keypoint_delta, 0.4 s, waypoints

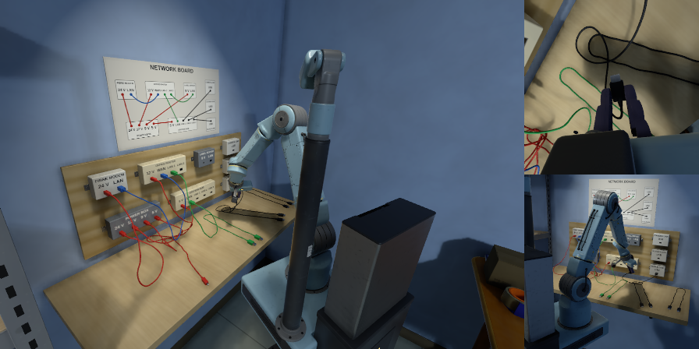R -106 518 1044, -11 91 41, 96 0 28, 16. Base. Camera 1496, 2 36 93, 100 -6 0

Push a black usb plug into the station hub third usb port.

R463502518472499465429500474 B500500500
